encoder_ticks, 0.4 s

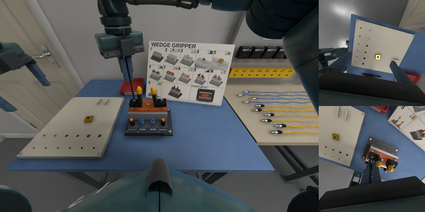R joints 126 -8 -104 62 -49 92 31, 432 102 1078, 0 0 -100, 58 -82 0, 4. L joints 144 74 -119 107 110 -108 -57, 367 385 1059, 1 0 -100, 100 1 1, 110. Torso joints 312. Base. Head 0 43. Camera 112 0 1245, 73 0 -68, 0 -100 0
3486,1956,863,2754,1487,3093,2400,4,3691,2889,694,3264,3304,818,1399,110,312,0,0,2048,2049,2537

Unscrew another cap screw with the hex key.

3536,1959,787,2775,1568,3047,2932,0,3691,2889,694,3264,3304,818,1399,110,312,0,0,2048,2049,2537
